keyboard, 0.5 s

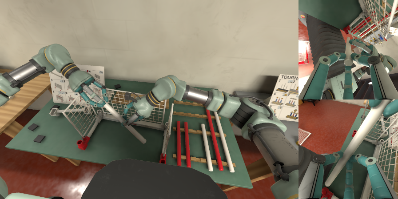R -103 455 306, -73 66 -18, 13 39 91, 12, tips 0 -23 146, 6 8 142, -6 8 142. L -192 375 344, 66 65 -37, 48 2 88, 14, tips 0 16 146, 13 -7 146, -13 -8 146. Base. Head 8 46. Camera 715, 0 72 69, 100 0 0

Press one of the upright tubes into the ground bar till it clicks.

R> z35 thumb 0 -30 12 index 39 23 17 middle -38 21 17 L> z5
